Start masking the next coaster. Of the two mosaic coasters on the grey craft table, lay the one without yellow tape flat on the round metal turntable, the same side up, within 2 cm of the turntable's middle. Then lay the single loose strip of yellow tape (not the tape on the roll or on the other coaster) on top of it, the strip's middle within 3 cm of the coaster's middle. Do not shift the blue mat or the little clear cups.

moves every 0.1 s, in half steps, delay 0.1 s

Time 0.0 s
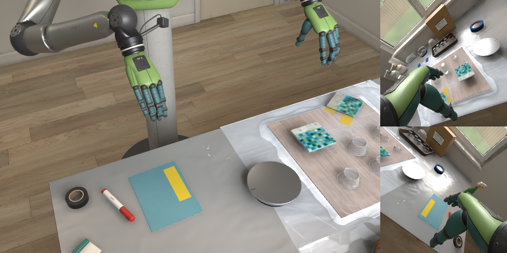C544 R472653436500600500549500413096t515488623i521606624m504606625r487607622l472604602e380631480 L587647483500600501451499587096t515512623i521394624m504394625r487393622l472396602e586638580

hold
Lt500501499i500498499
Lt500508497i500491496m500495498r500498499
Lt499515492i500484491m500490494r500492495l499495497
Lt501520487i500479485m500482487r500485490l499489492
Lt501516487i500484488m500482486r500483488l498483485
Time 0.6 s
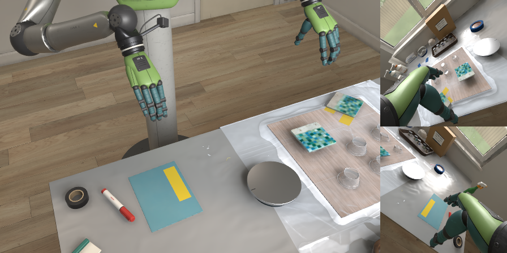C544 R472653436500600500549500413096t515488623i521606624m504606625r487607622l472604602e380631480 L587647483500600501451499587096t515520620i521388622m504389623r487390620l472394602e586638580

Lt500510491i500490490l499487488
Lm500493495r500492494
Lt499501498i500498497r500494495l499496495
Lt500499501i500501501m500500501r500498499l500499498
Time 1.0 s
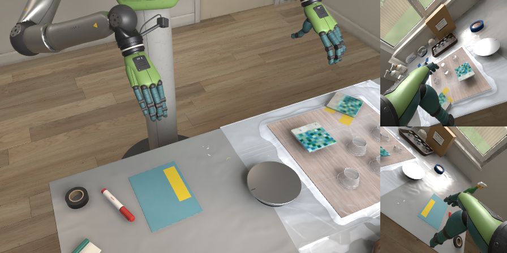C544 R472653436500600500549500413096t515488623i521606624m504606625r487607622l472604602e380631480 L587647483500600501451499587096t515536607i521371608m504371609r487373608l470378587e586638580

L502510483500502500500t500493506i500508507m500507506r500508507l502505505
L503526459500504500500t500488510i500512510m500513510r500513510l502505506
L502540436500504500500i500508505m500507505r500507505l501502502
L503548421498506499500t500493504i500504502m500502500r500504502l500502502
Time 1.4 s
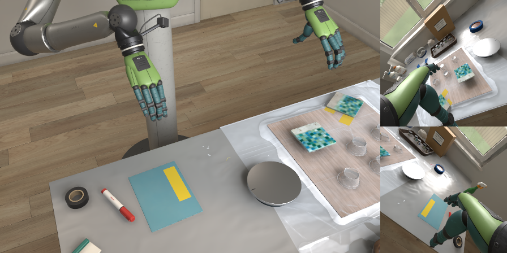C544 R472653436500600500549500413096t515488623i521606624m504606625r487607622l472604602e380631480 L587650479500600501453499588096t515530612i521378614m504377615r487378612l472383592e587637577

L506552416498508499500t500504497i500503502m500503502r500503502l500503503
L505554418497508501500t500502498m500504503
L504556419497506501500t500501500
L502562423498506499500t500497502
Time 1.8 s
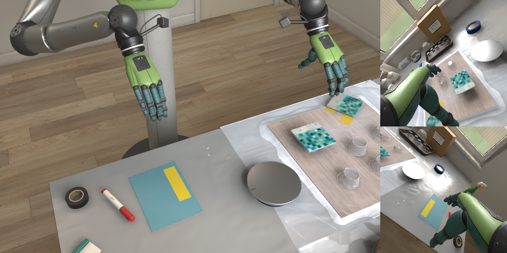C544 R472653436500600500549500413096t515488623i521606624m504606625r487607622l472604602e380631480 L589661461500600500457500590096t515527614i521383617m504382618r487383615l472386595e589637565

L502566432498508499500t500496503
L500568446498508499500t500489504i500507503m500504501
L500564464t500499500i500501500m500500501
L500556482t500501499i500499499m500499500
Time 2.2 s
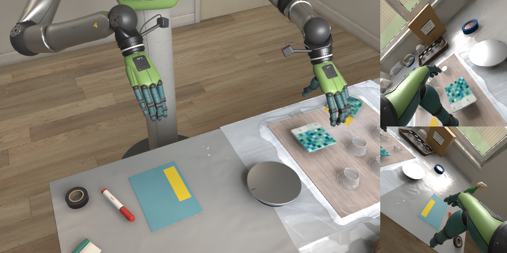C544 R472653436500600500549500413096t515488623i521606624m504606625r487607622l472604602e380631480 L589675447500600500462500593096t515521618i521385619m504384619r487384616l472386595e584642553

L501540494t500504499
hold
L500502500498500499500
hold
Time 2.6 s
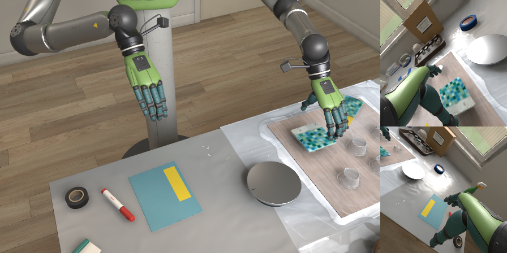C544 R472653436500600500549500413096t515488623i521606624m504606625r487607622l472604602e380631480 L589684444500600500463500593096t515522618i521385618m504383619r487384616l472386595e582645552

hold
L499510502
L499526502
L501542503
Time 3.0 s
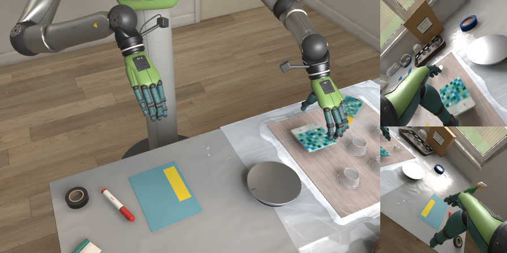C544 R472653436500600500549500413096t515488623i521606624m504606625r487607622l472604602e380631480 L589685444501600499463501593096t515522618i521385618m504383619r487384616l472386595e581646552

L500554504
L498552504
L500544500
L500532500
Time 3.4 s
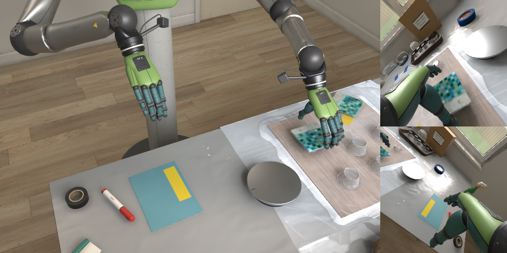C544 R472653436500600500549500413096t515488623i521606624m504606625r487607622l472604602e380631480 L589695445500600499463501593096t515523618i521385618m504383619r487384616l472386595e579649554

L499522502
L500512500
hold
L500500500
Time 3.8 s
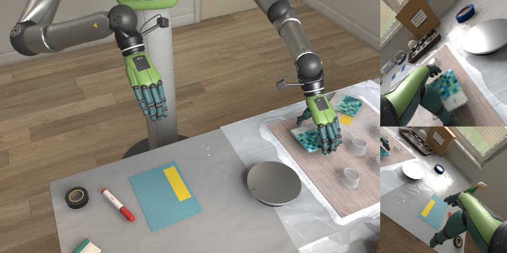C544 R472653436500600500549500413096t515488623i521606624m504606625r487607622l472604602e380631480 L589700445500600499463501593096t515523618i521385618m504383619r487384616l472386595e577650554

Lt500496502i500501501m500503502r500503502l500503503
Lt500490505i500507504m500509505r500509505l500508506
Lt500488506i500510507m500512506r500512505l500510507
Lt500489505i500510506m500512504r500512503l500509506
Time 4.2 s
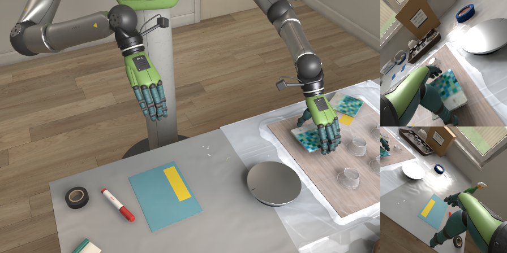C544 R472653436500600500549500413096t515488623i521606624m504606625r487607622l472604602e380631480 L589700445500600499463501593096t515516621i521389620m504389623r487389619l472392600e577650554

Lt500489503i500510504m500511502r500510501l500510505
Lt500501500i500504501m500505500r500503501l500505503
Lt500495501i500501500m500499500r500502501l501500500
Lt500488503i500501500m500499500l500498499
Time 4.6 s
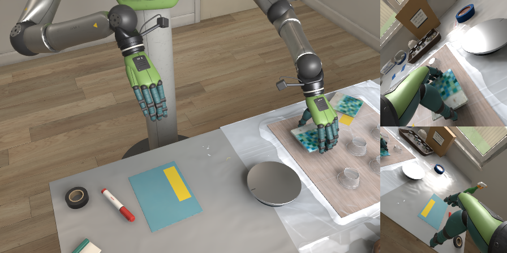C544 R472653436500600500549500413096t515488623i521606624m504606625r487607622l472604602e380631480 L589700445500600499463501593096t515513623i521396624m504399625r487398621l472402605e577650554

Lt500483504i500503501m500501500r500501500
Lt499486503m500503500
Lt499485503i500509503m500507500r500503501l500502501
Lm500508501r501504501
hold
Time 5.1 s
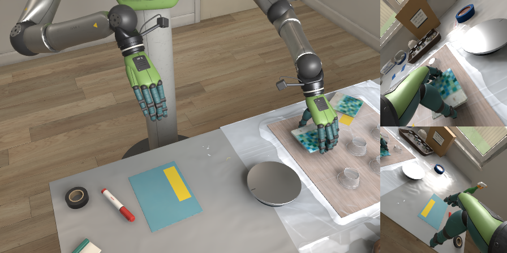C544 R472653436500600500549500413096t515488623i521606624m504606625r487607622l472604602e380631480 L589700445500600499463501593096t515509624i521394624m504397625r487396621l472401605e577650554

L500498500t498485503
L500486500
L500470500
L496452494
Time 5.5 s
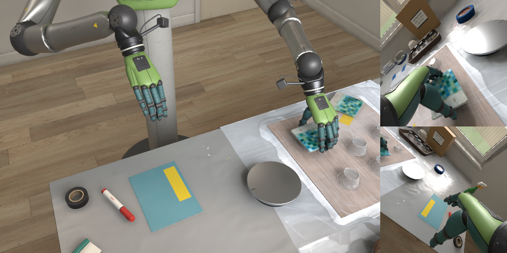C544 R472653436500600500549500413096t515488623i521606624m504606625r487607622l472604602e380631480 L589698445500600499463501593096t514510624i521395624m504398626r488397621l472402606e577650554

L487438485500502500500
L469440467500506500500
L453450450500508500500
L443472439500506500500
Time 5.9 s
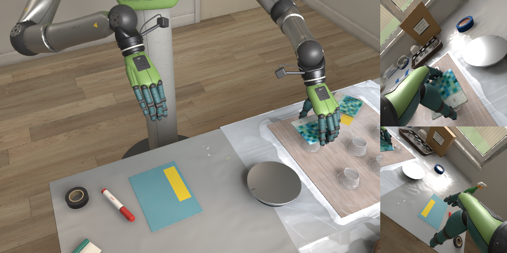C544 R472653436500600500549500413096t515488623i521606624m504606625r487607622l472604602e380631480 L584686440501600499465501594096t514510624i521395624m504398626r488397621l472402606e579648550

L438490431500506500500
L435498428500508500500t501484503i500507502m501505500r500503501
L436498430500508500500
L437498433500508500500
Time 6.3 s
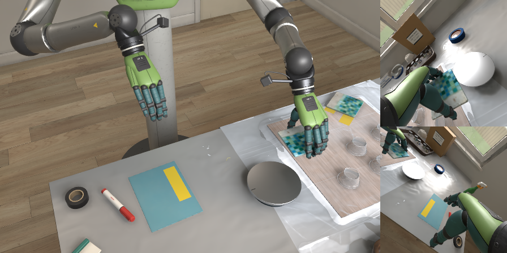C544 R472653436500600500549500413096t515488623i521606624m504606625r487607622l472604602e380631480 L571684425500600499470501595096t515510624i521395624m504398625r488397622l472402606e572649534

L436500430500508500500
L440506432498506499500
L443514439498506499500
L456528454
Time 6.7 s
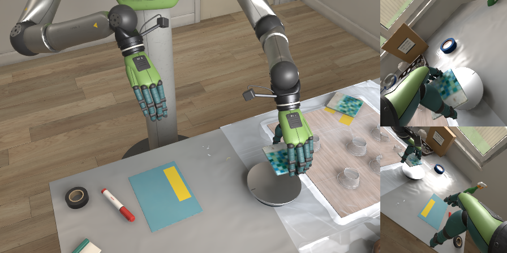C544 R472653436500600500549500413096t515488623i521606624m504606625r487607622l472604602e380631480 L557685410500600499475501597096t515509624i521395624m504398625r488397622l472402606e562649519

L471538468499502502500
L487536485
L496530496
L500516500498500499500t499485503m500506500r500502500
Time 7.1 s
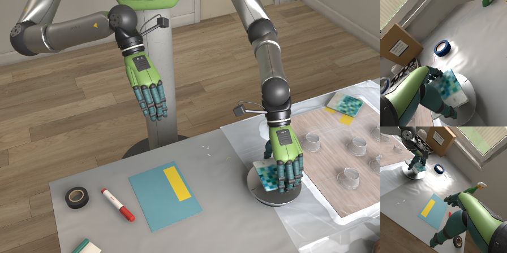C544 R472653436500600500549500413096t515488623i521606624m504606625r487607622l472604602e380631480 L552692404500600500477500597096t515509624i521395624m504398625r488397622l472402606e555649513

hold
hold
L499500502
L500508500
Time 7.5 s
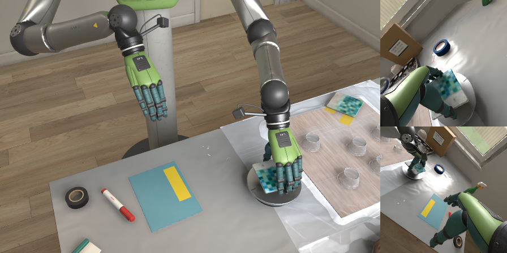C544 R472653436500600500549500413096t515488623i521606624m504606625r487607622l472604602e380631480 L552694404500600499477501597096t515510624i521395624m504398625r488397621l472402606e554649513

L500516500
L500522500
L500522500
L500518500
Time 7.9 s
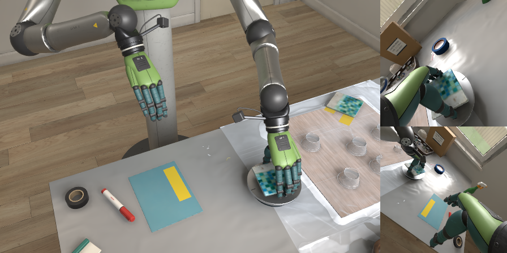C544 R472653436500600500549500413096t515488623i521606624m504606625r487607622l472604602e380631480 L552698404500600499477501597096t515510624i521395624m504398625r488397621l472402606e554650513

L500512500t499488503i499505502m500504501
Lt500496501i500502501m500501500r500501500
Lt501500500i500500499m500499500r500499500
L500504500t500501500i500499499m500499500r500498500l500499499
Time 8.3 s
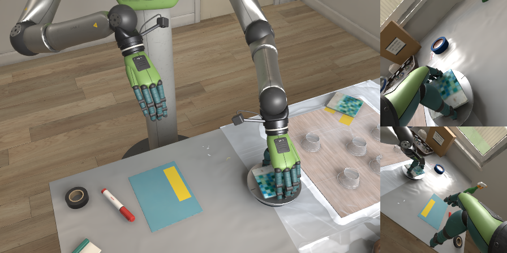C544 R472653436500600500549500413096t515488623i521606624m504606625r487607622l472604602e380631480 L552699404500600498477502597096t515511623i521394624m504397625r487397621l472402606e553650513

Lt500501500i500496498m500498500r500497500l500498499
Lt500501499i500492496m500497500r500497500l500497499
Lt500505498i500490495m500492498r500494498l500494496
Lt500511494i500493496m500487495r500491496l500490494
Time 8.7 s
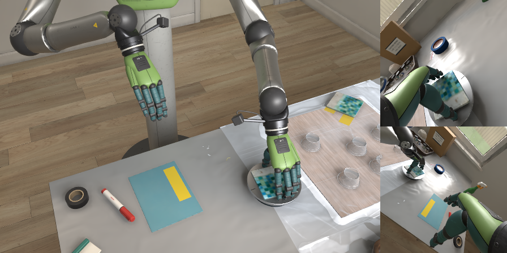C544 R472653436500600500549500413096t515488623i521606624m504606625r487607622l472604602e380631480 L552699404500600498477502597096t515513623i521393624m504395625r487393621l472399604e553650513

Lt500508495i500493495m500488494r500493496l500491494
Lt500504497i500494496m500495497l500492495
Lt502500500i500498498m500501500
hold
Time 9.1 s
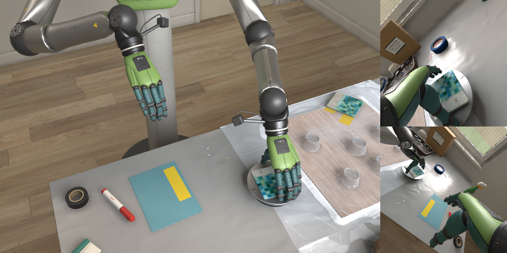C544 R472653436500600500549500413096t515488623i521606624m504606625r487607622l472604602e380631480 L552700404500600499477501597096t516521618i521386619m504384620r487385617l472389598e553650513

hold
Lt498499500
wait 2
Ri499500500m500493500r500499500
Ri497500500m500467494r500480501l501492504
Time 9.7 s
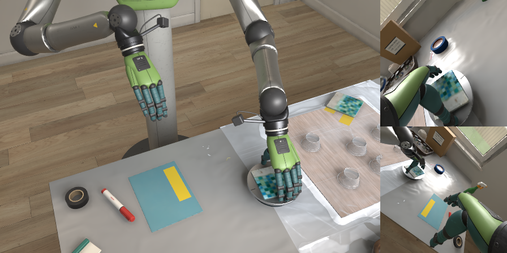C544 R472653436500600500549500413096t515488623i521606624m504606625r487607622l472604602e380631480 L552700404500600499477501597096t515520619i521387620m504385621r487385617l472389597e553650513

Ri495500500m501445473r501448487l503463506
Ri495500500m502450457r502438457l507439486
Rm502474462r502460448l506448460
Rr502488462l504475456
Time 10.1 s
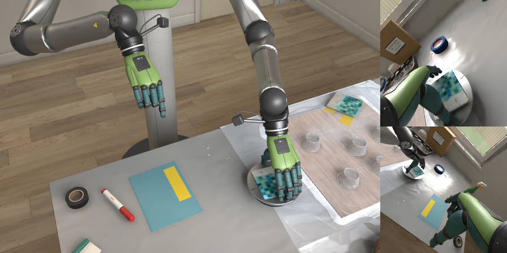C544 R472653436500600500549500413073t515488623i516605624m505546590r489544593l477550599e380631480 L552700404500600499477501597096t515520619i521387620m504385621r487385617l472389597e553650513

Rm500498493r501499488l501496475
Rm500500494r500500498
Rr500500498l501500498
Rr500501497l500500498
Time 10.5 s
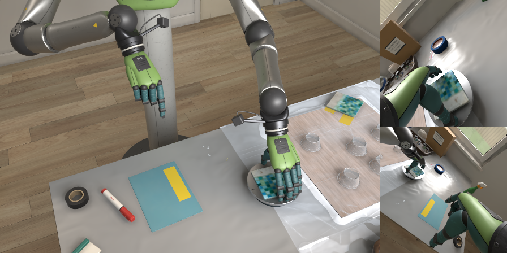C544 R472653436500600500549500413072t515488623i515605624m506544576r490540569l479538563e380631480 L552700404500600499477501597096t515520619i521387620m504385621r487385617l472389597e553650513

R502506496t500504501i500491502l500501496 L500498500
R506528483502502501500t500509502i500485502 L499492502
R514552467504502502500t500511501i500484497 L500484504
R520570454504504502500t500512500i500489492 L500476504
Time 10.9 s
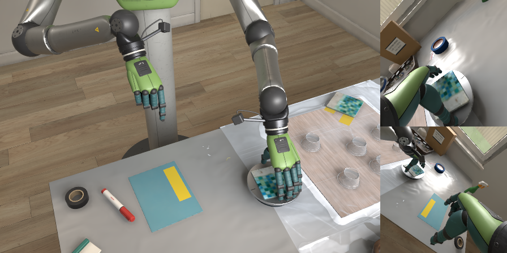C544 R473657434500600501548501412059t515494625i515593626m506544574r490541566l479539560e381631480 L552699404500600499477501597096t515520619i521387620m504385621r487385617l472389597e553650513

R523582449504504502500t500510496i501490485 L498470504
R521590448504504504500t500510490i501490486 L496466504
R519588452504506504500t500512483i501490491 L493464505
R518590455504506502500t501510486i501491497 L487464503
